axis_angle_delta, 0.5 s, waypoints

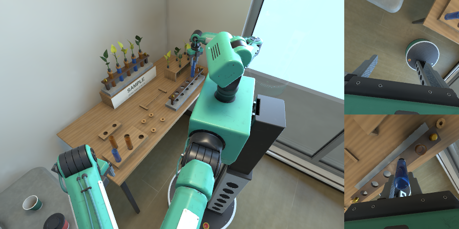R 330 -652 1080, 1 0 -100, -68 -73 0, 31. L 364 432 1222, 0 0 -100, 0 -100 0, 110. Base. Camera 66 548 1852, 23 -62 -75, -94 -35 0

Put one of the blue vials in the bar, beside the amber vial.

right position: 0.0 0.0 -5.1; rotation: -0.80 -0.61 0.00 0.1; gripper: 2.1
left position: 0.0 0.0 0.0; rotation: -0.38 -0.92 0.03 0.1
base: 0.0 0.0 0.0
